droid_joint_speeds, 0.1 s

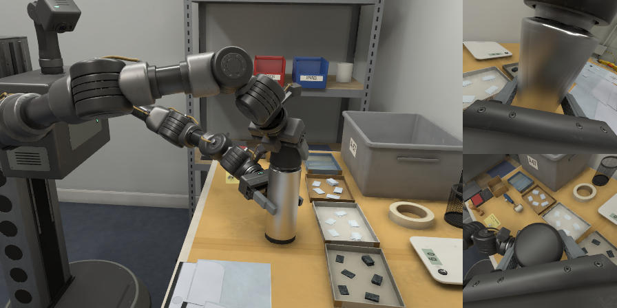R joints 114 31 -112 53 -49 46 -107, 743 -256 978, 35 62 -71, 88 -48 1, 71. L joints 69 -21 -59 34 -13 -7 -131, 743 -276 848, 62 -76 -20, -77 -63 0, 74. Torso joints 530. Camera 672 -1083 1275, -7 93 -35, 100 8 2

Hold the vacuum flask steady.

[-0.08, 0.33, 0.50, 0.98, -0.06, -1.56, 1.24, 0.48, -0.01, 0.01, 0.00, 0.04, 0.00, -0.02, 0.00, 0.48, 0.000]
